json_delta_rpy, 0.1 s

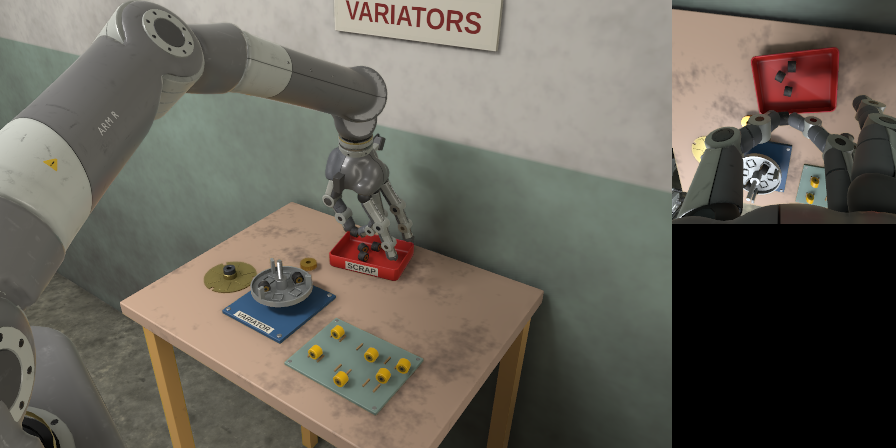R 719 393 105, 10 14 -98, 35 -93 -10, 9, tips 0 -17 175, 30 98 175, 0 15 177, -30 96 176. Camera 127 -366 665, 50 70 -50, 80 -59 -3

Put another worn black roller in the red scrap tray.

{"arm": {"position": {"x": 12.0, "y": -1.9, "z": -15.5}, "rotation": {"roll": 0.8, "pitch": 1.0, "yaw": -4.7}, "grip": 0.00}}
